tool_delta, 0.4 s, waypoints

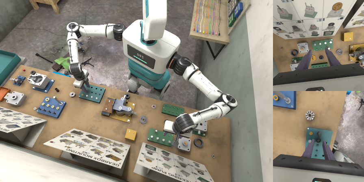R -359 1024 561, 0 100 0, 27 0 96, 37. L 215 878 183, 0 100 0, -96 0 27, 60. Base. Camera 1090, 2 88 47, 100 -2 0

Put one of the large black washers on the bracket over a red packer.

R500500521500500498500 L500500500500500501500 B500500500
